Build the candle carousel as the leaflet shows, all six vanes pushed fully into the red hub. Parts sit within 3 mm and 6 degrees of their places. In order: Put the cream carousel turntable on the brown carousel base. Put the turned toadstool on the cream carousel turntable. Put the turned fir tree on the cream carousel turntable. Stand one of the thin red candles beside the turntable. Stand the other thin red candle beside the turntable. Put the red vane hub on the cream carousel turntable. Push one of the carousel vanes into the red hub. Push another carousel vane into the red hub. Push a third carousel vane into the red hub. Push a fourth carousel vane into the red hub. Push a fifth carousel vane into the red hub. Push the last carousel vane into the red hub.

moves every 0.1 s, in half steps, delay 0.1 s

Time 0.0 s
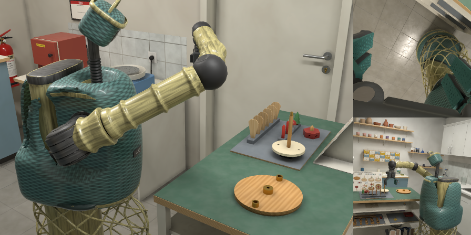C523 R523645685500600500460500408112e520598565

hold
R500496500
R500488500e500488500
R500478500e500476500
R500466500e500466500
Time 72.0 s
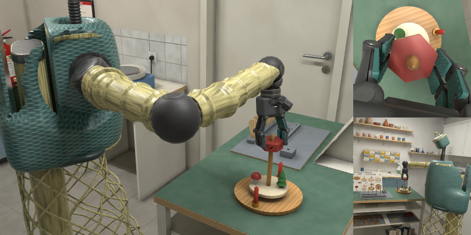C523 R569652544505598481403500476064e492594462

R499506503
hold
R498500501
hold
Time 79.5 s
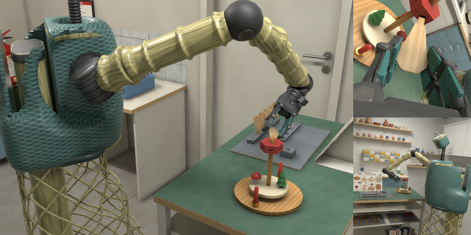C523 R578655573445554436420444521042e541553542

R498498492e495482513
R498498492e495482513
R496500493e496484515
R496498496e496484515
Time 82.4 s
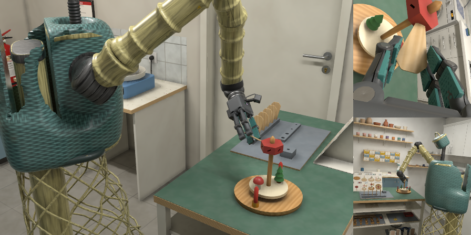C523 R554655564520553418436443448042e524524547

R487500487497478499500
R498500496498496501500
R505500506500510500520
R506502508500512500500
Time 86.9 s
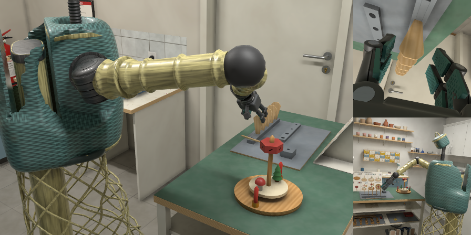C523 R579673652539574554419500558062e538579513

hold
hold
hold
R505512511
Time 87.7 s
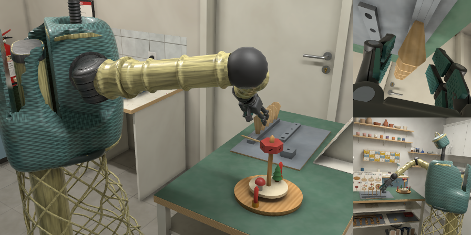C523 R582677655539574554419500558062e541582517

R505516511500502500474
R504508507
R502504504
hold
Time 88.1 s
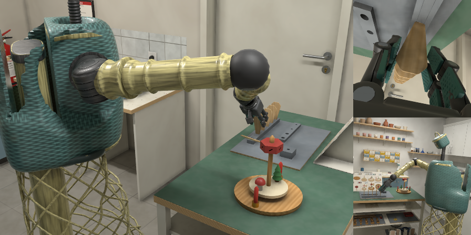C523 R583681658540574554419500559042e543584520

hold
hold
hold
R501472497498498501490
R501444493495498503500e487452491
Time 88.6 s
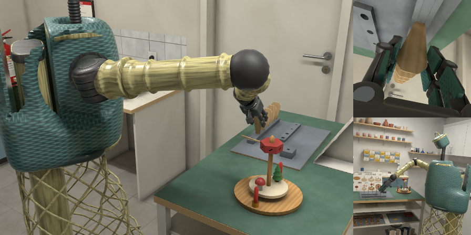C523 R583680657539575554419500559042e543584520

R499440476484496508500e482434495
R498450456473492513500e479420502
R499464445465488520500e479414512
R499474436461484524500e483434511
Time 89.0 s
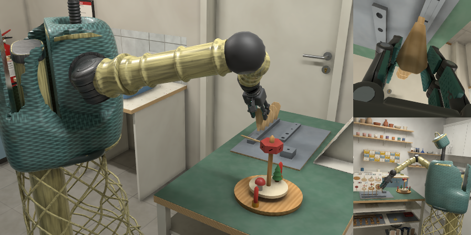C523 R583669650532583545417502555042e539572519

R499482429458482528500
R499484420455480531500
R499486416452478535500
R498484414452478537500
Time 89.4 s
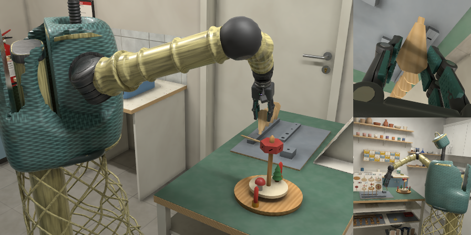C523 R583665634509597520410500543042e536562520

R497484412452476539500
R497482412453476541500
R497482412455478545500
R499484411458478545500
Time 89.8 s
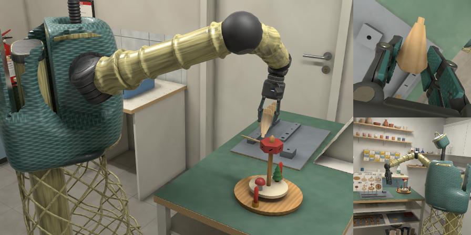C523 R583661615481597487406485529042e538559526

R498484410459478547500
R498480410460480546500
R496482406461480548500e517498552
R492484403465482546500e510474566
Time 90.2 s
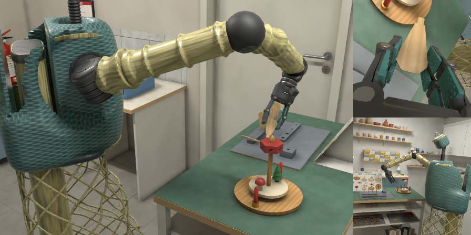C523 R583658596455578458411461523042e541560534

R491484409471486541500e501456571
R490486425480492528500e494458552
R489490447488494512500e492466529
R492496470e495480513
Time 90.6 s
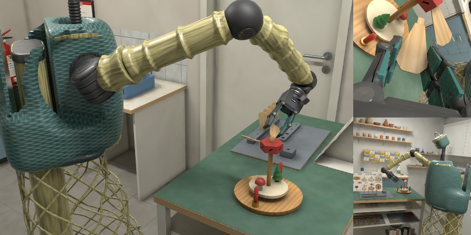C523 R581655578441556442421443524042e542554546

R497498490498498501500
hold
hold
R494500492496498500500e496490511
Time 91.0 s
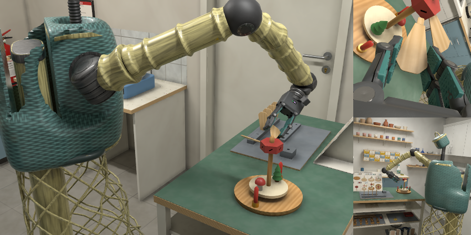C523 R580655576442555440421443524042e541551547

R488498481493494499500e493480517
R489498483e492478515
R495496489e494480514
R498500492e495484518
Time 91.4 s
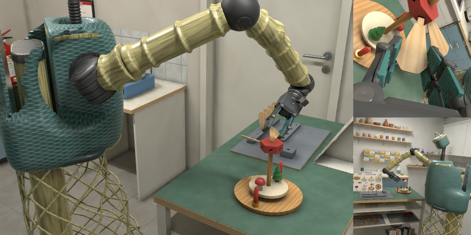C523 R578655572444553437421444524042e540548550

R498500492e495484518
R496498493e495484516
R496498496e496486515
Re498492510
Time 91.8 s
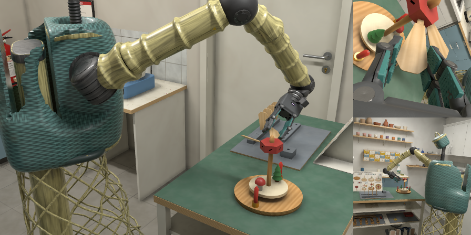C523 R578655571444553437421444524042e539544553

R500498500
hold
hold
hold
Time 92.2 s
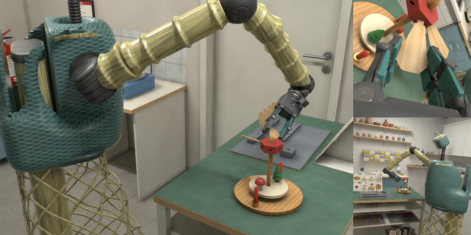C523 R578655570444553437421444524042e539543554

hold
hold
R498498501
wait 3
R495498489500498500500
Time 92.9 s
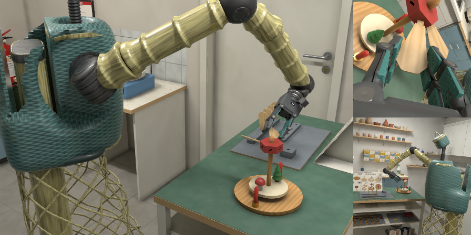C523 R578655571444553437421444523042e538543554

R489496478503496501500
R481496485503486501500
R475498499502472499500
R466498508500460500500
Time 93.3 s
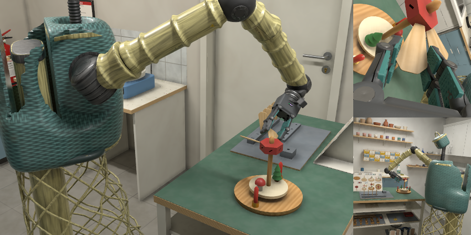C523 R575654567448554434419443517042e537541551

R457498508500452500500
R455498500500450500500
R455500495500450500500
R456500493500450500500
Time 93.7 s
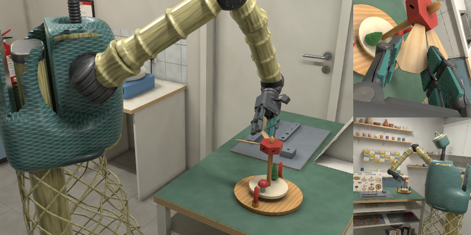C523 R567654568475554420418444488042e532533553

R457500490498450501500
R459500485498450501500
R462502481497452499500
R464502477497454499500
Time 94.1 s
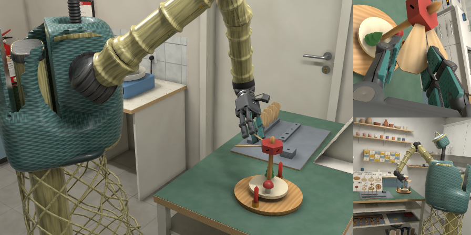C523 R558655565507553416429444458042e526526552

R469502478497456499500
R477502480497466499500
R484502486497478499500
R496500497497496499500
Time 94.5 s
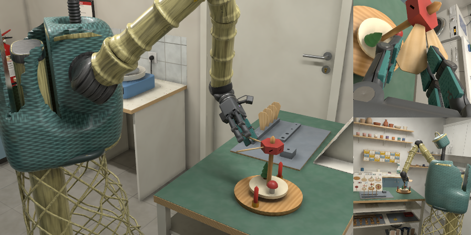C523 R552655561532552421443444440042e522520550

R507500505499508498520
R508500507500510500500
hold
hold
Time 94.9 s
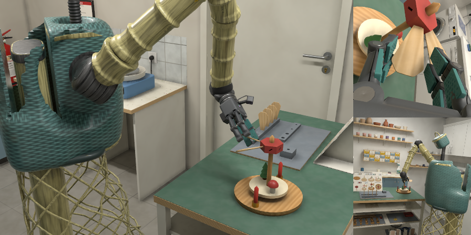C523 R553655562531551420441444442056e522520551

hold
hold
hold
hold
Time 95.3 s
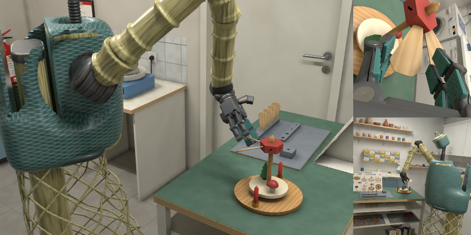C523 R553655562530551419441444442062e522520551

R495488529506502495500
R493480562515504490500
R501484584527510482500
R515496589539514476500
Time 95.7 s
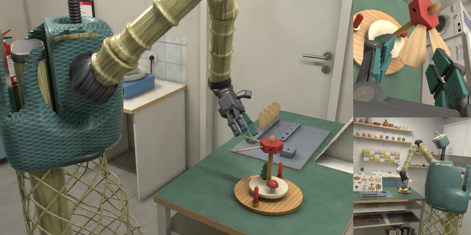C523 R552653570531556423437451439062e521519552

R524508584549518473500
R527514573552520474500
R529516573550522475500
R528514575551524477500e509528451
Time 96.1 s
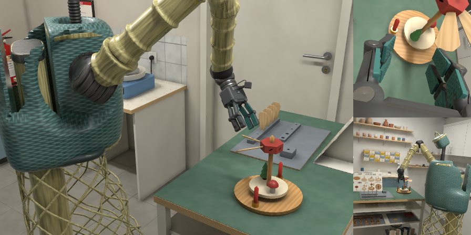C523 R557654587534573441422486439062e520520547

R529514577552524479500e510534448
R529516573553526481500
R528516571554526482500
R527514573554528487500
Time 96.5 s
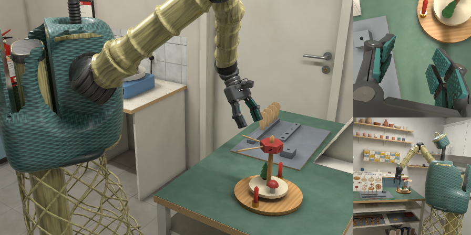C523 R563657603537586464412519456062e523526539

R528514575555528489500
R530514574554528491500
R530516574555528493500
R528514575555530495500
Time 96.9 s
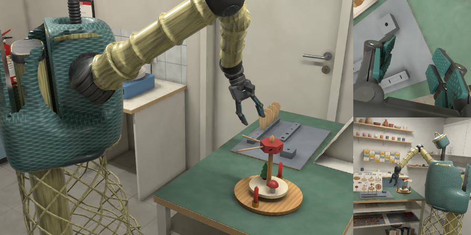C523 R569660619538592490408537486062e526534531

R527514573555530498500
R527514573554528500500
R530514574555528504500
R529514573555528506500
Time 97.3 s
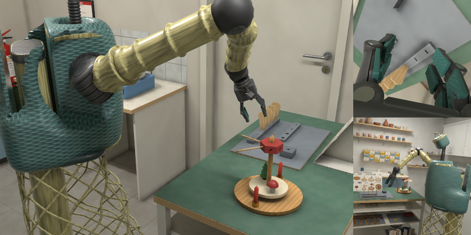C523 R574663633540591513409537517062e531546526

R529514573555528508500e527582473
R529516577554526509500e531594476
R531524576552524510500e531596487
R533528571546520511500e530592497
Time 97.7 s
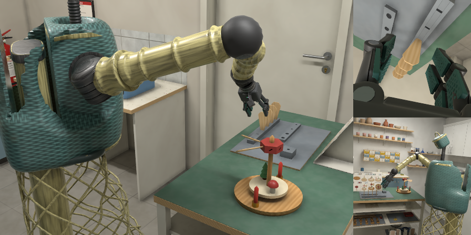C523 R581666651540582541415516550062e537562523

R527530556531512509500
R521528539518506505500
R512518519509502500500
R504506507
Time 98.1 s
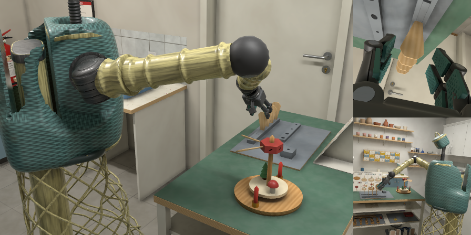C523 R586673662539575553419501559062e543576525

hold
hold
hold
hold
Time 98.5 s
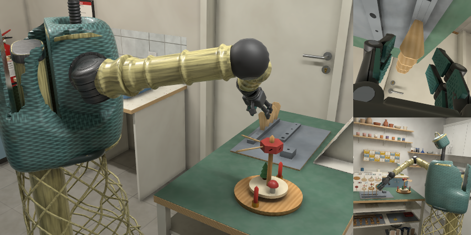C523 R587673662539574554419501558062e543577525

R504512509
R512526519
R516530523
R514526520
